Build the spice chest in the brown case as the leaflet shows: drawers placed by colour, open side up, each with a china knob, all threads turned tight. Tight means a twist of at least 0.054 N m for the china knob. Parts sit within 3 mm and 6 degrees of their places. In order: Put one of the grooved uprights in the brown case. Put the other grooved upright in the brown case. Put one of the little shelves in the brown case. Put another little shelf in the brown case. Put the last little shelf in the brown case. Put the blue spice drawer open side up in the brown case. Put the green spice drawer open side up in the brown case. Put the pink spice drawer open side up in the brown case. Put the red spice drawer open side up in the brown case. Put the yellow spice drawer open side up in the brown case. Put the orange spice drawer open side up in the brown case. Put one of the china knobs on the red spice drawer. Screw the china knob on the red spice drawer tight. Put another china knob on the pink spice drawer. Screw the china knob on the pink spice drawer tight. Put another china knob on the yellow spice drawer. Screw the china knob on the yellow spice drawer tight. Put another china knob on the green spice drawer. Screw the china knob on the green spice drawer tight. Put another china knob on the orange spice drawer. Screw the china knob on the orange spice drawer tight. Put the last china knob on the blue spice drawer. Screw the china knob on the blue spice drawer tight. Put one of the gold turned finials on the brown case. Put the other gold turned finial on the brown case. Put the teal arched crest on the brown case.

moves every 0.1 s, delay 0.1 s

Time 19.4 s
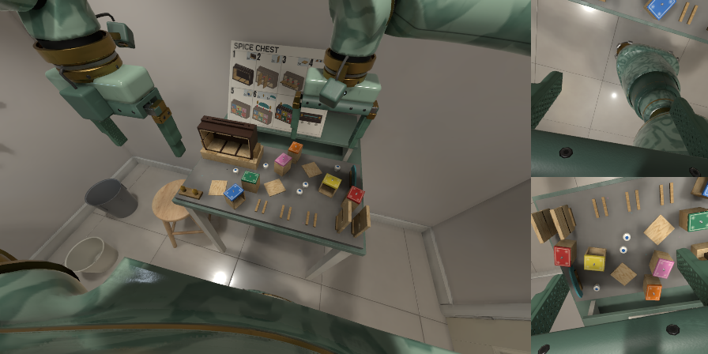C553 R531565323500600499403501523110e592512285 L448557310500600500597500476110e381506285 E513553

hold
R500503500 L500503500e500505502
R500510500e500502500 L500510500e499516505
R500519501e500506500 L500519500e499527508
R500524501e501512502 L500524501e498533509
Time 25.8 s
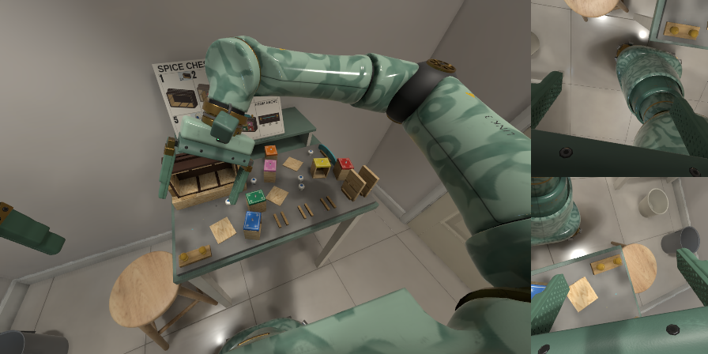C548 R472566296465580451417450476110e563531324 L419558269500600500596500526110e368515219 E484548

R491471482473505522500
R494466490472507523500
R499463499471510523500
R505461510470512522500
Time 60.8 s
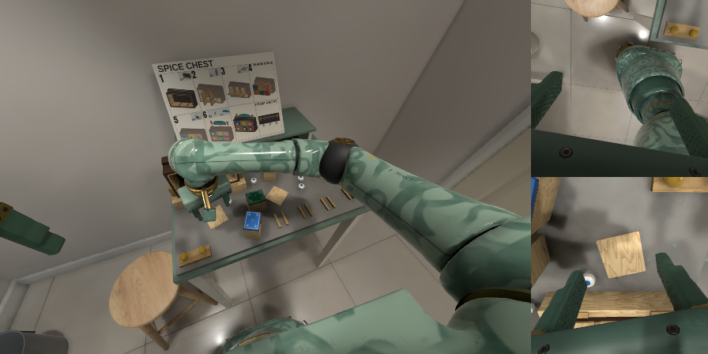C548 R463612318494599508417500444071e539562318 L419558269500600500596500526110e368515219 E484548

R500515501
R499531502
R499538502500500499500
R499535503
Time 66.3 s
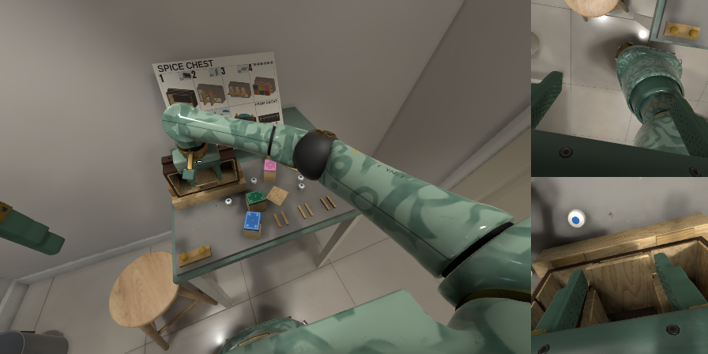C548 R454606341495599510406499465069e526556315 L419558268500600500596500526110e368515219 E484548

R506502484509500503500
R505502486507500503500
R503501492504500502500
hold
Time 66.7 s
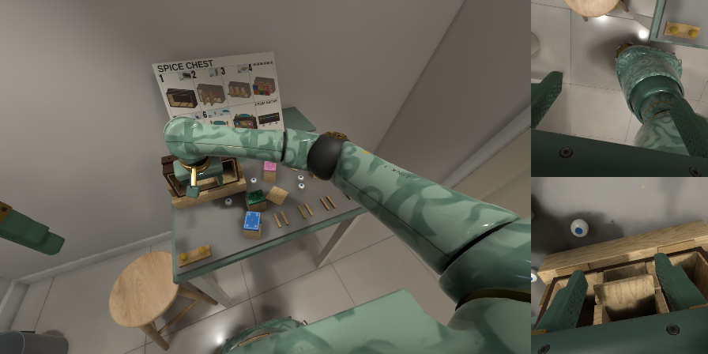C548 R456607336491597521406499465069e533559317 L419558269500600500596500526110e368515219 E484548

hold
R500499500500500499460
R500499499500500500460
R500499499500500500469
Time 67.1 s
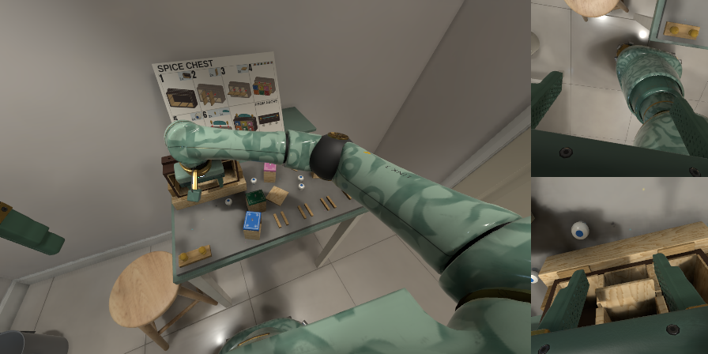C548 R457607335491597523406500465051e534559317 L419558268500600500596500526110e368515219 E484548

R500500500
R499500501
R497500508
R495499514
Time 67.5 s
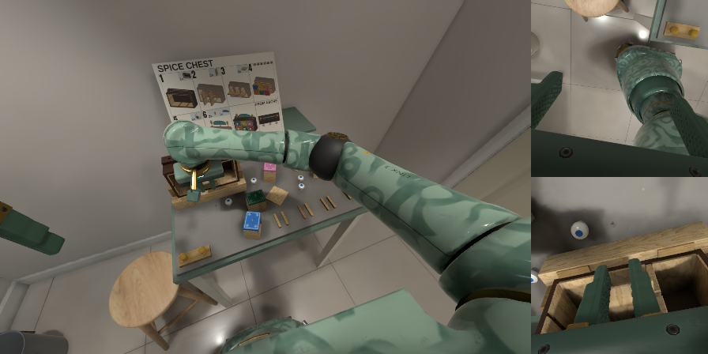C548 R456607335491597523406500465020e534559317 L419558268500600500596500526110e368515219 E484548

R495499515
R496499511
R498499508
R498499506
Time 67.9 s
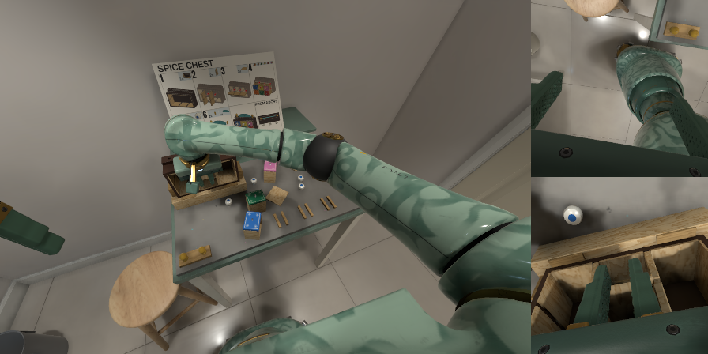C548 R455607340491597522406500465020e531558316 L419558268500600500596500526110e368515219 E484548

R498500504
hold
R500499501
hold
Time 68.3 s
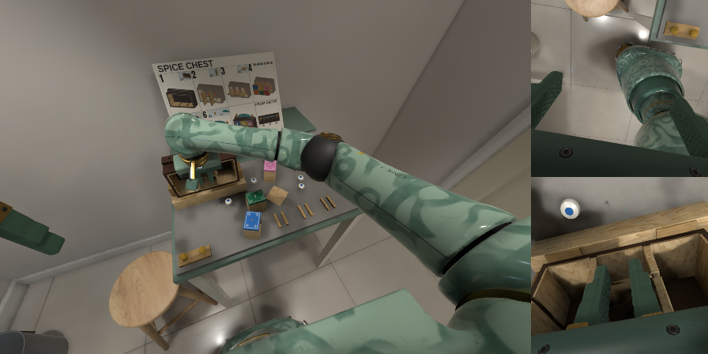C548 R454607343491597522406499465020e530558316 L419558269500600500596500526110e368515219 E484548

R501500499
R505500489
R511500480500502500500
R522499484498507501500
R533499493495514502540
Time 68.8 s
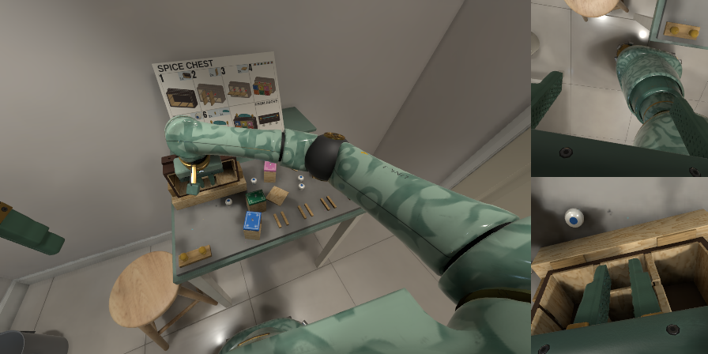C548 R456607338491597523406499466020e533559317 L419558268500600500596500526110e368515219 E484548

R548500501492522502540
R561501506490529502540
R566502507490532501512
R567503507490532500500e555497502
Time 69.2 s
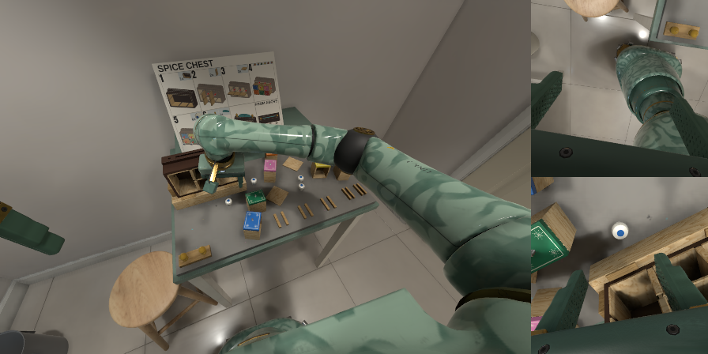C548 R475607338493599516400494495069e550558321 L419558268500600500596500526110e368515219 E484548

R562504506490530499500
R555506505491527499500
R543508503493521498500
R530509501495515498500
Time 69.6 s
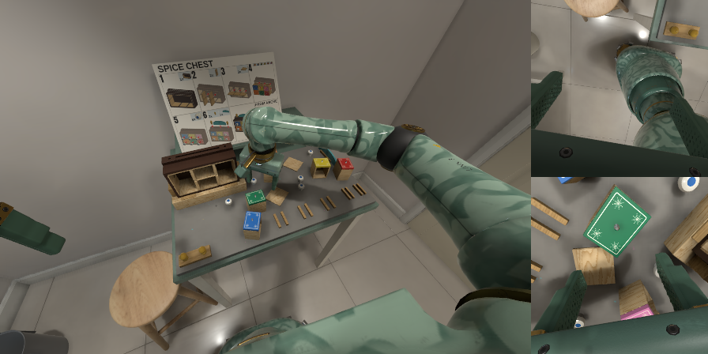C548 R500609341498600504408496539071e572557321 L419558269500600500596500526110e368515219 E484548

R515506500
R505502500499503499500
hold
hold
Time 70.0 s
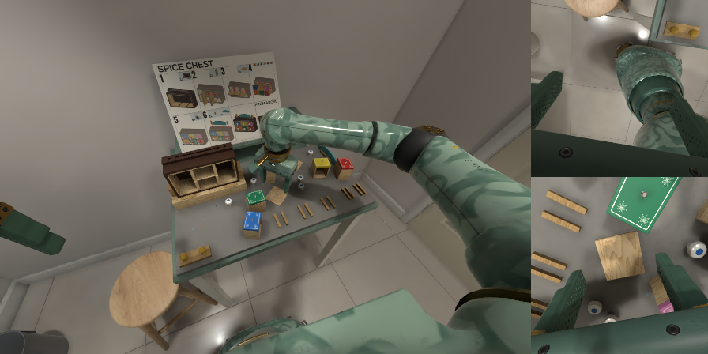C548 R508612341499600500414500551071e578557320 L419558269500600500596500526110e368515219 E484548

R501515499
R501531499
R501538498
R501534499
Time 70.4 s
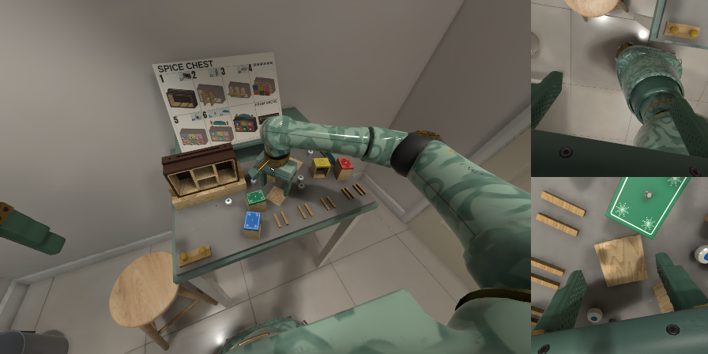C548 R508618341500600500414500551071e577561319 L419558269500600500596500526110e368515219 E484548

R501529499
R501522499
R500512499500499500500
hold
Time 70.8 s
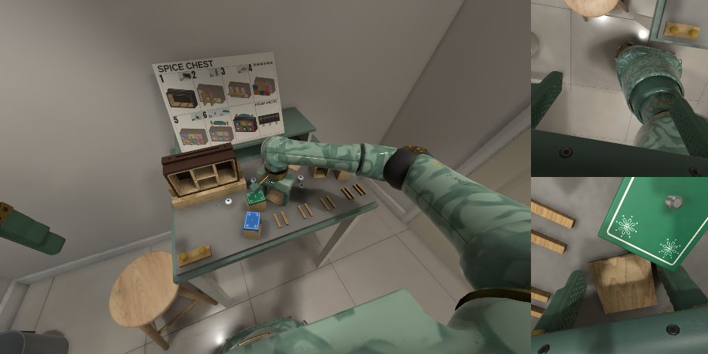C548 R508631341500600500414500551071e576567317 L419558269500600500596500526110e368515219 E484548

hold
hold
R500501499500500500460
R500501499500500500460
R500501500500501499460
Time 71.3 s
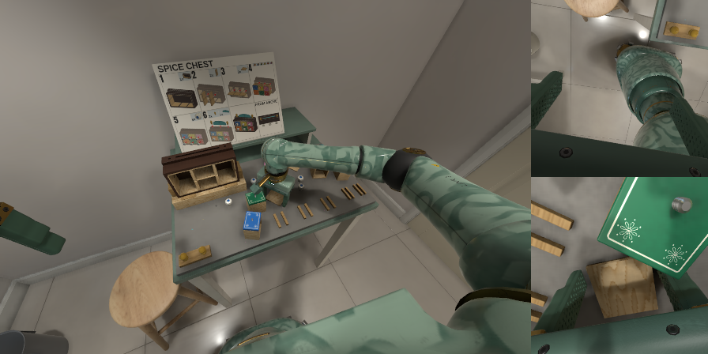C548 R508632341500600500414500550071e576568317 L419558269500600500596500526110e368515219 E484548

R501501500500500499490
R501501500500500500490
R501501500500500500490
hold
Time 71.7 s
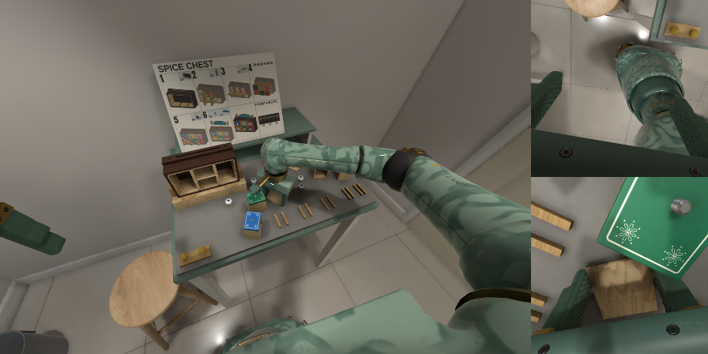C548 R508632341500600500414500551060e576568317 L419559269500600500596500526110e368515219 E484548

hold
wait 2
R501488500500499500500e502497501
R503473500500496500500
R505459501500490500500
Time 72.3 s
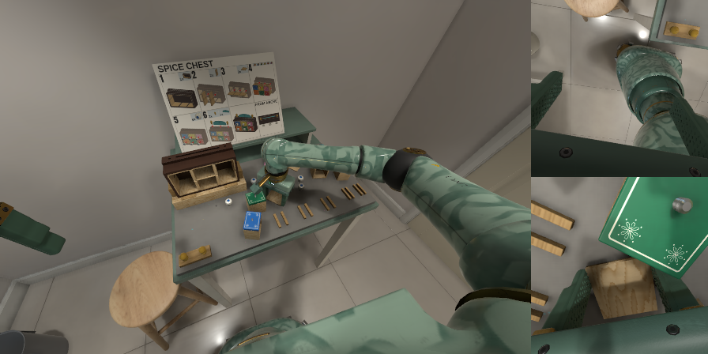C548 R509630341500600500414500550060e577568317 L419558269500600500596500526110e368515219 E484548

R507454501500484499500
R501457500500481499500
R493466499499480500500
R480474496499479500500
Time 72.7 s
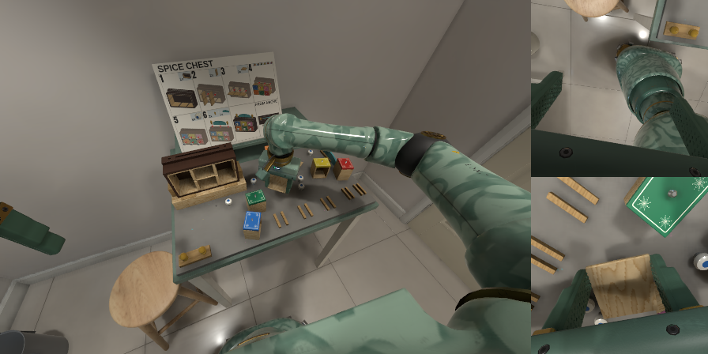C548 R510613341500600501405500532060e579558319 L419558269500600500596500526110e368515219 E484548

R469481494500478500500
R456488491500476500500e459500506
R447495490500474500500e450505504
R447501490501476500500e449507500
